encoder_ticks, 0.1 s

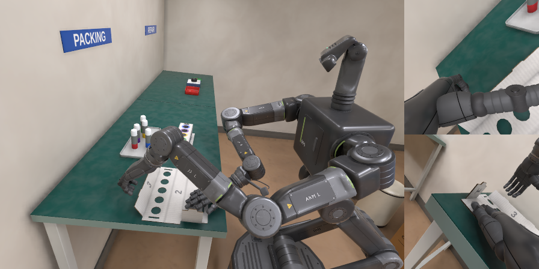R joints 81 5 -104 107 14 -77 92, 434 144 759, 26 13 -96, 86 41 29, 29, tips 56 104 74, 27 143 98, 4 154 101, -17 144 98, -40 123 85. L joints 72 18 -36 68 37 -89 16, 668 171 865, -14 2 -99, -98 15 14, 74, tips 118 6 51, 23 -81 105, 5 -84 111, -13 -79 106, -29 -71 104. Torso joints 199. Base. Camera 514 705 1366, -2 -89 -46, -99 -3 10
2967,2101,867,3262,2207,1177,3091,29,56,104,74,27,143,98,4,154,101,-17,144,98,-40,123,85,2871,2250,1638,2822,2468,1038,2233,74,118,6,51,23,-81,105,5,-84,111,-13,-79,106,-29,-71,104,199,0,0,2048

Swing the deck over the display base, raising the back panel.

2967,2099,870,3242,2266,1197,3066,14,56,104,74,27,137,104,7,136,117,-16,137,106,-39,123,85,2840,2247,1629,2824,2443,1053,2265,75,117,8,50,23,-81,105,5,-84,111,-13,-79,105,-30,-74,105,198,0,0,2048
